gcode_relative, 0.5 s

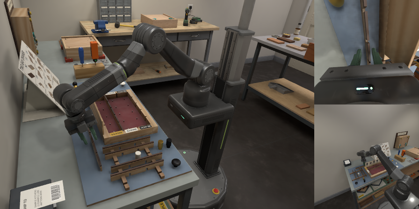R 678 136 34, -28 1 -96, -96 2 28, 31. Base. Camera 781 896 660, -40 -75 -52, -90 44 6

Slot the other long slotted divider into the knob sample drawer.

G91 G1 X-0.2 Y0.1 Z-0.5 A-0.4 B-0.2 C0.0 S0.4
